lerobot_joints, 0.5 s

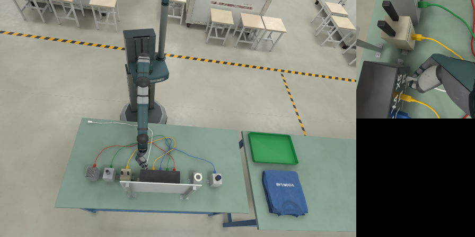R joints 13 67 57 29 126, 817 -159 880, 77 32 -56, -29 -60 -75, 2, tips 17 34 124, 16 57 125, 7 45 63. Torso joints 660. Base. Camera 1207 -237 2248, -45 26 -85, 30 95 14
{"j1.pos": 13.2, "j2.pos": 66.7, "j3.pos": 57.4, "j4.pos": 29.4, "j5.pos": 125.7, "grip.pos": 2, "thumb_x.pos": 16.8, "thumb_y.pos": 34.1, "thumb_z.pos": 123.9, "index_x.pos": 16.0, "index_y.pos": 57.2, "index_z.pos": 124.9, "middle_x.pos": 6.7, "middle_y.pos": 45.4, "middle_z.pos": 62.6, "t1.pos": 659.8, "forward.pos": 0.0, "left.pos": 0.0, "turn_left.pos": 0.0}

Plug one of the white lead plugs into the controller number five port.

{"j1.pos": 13.2, "j2.pos": 66.9, "j3.pos": 57.0, "j4.pos": 29.5, "j5.pos": 125.8, "grip.pos": 1, "thumb_x.pos": 20.6, "thumb_y.pos": 66.5, "thumb_z.pos": 109.2, "index_x.pos": 22.9, "index_y.pos": 26.2, "index_z.pos": 107.9, "middle_x.pos": 6.7, "middle_y.pos": 45.4, "middle_z.pos": 62.8, "t1.pos": 659.8, "forward.pos": -0.1, "left.pos": 0.0, "turn_left.pos": 0.0}
